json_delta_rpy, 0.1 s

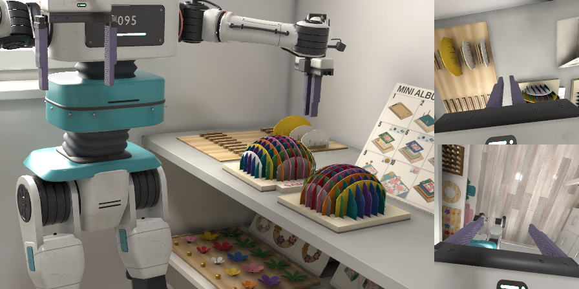R 329 -200 325, 0 1 -100, 0 -100 -1, 128. L 74 650 145, 1 0 -100, 100 -8 1, 18. Base. Camera 1662 -773 573, -80 55 -25, 56 83 4

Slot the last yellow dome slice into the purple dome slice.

{"left": {"position": {"x": -21.4, "y": 11.0, "z": -3.8}}}
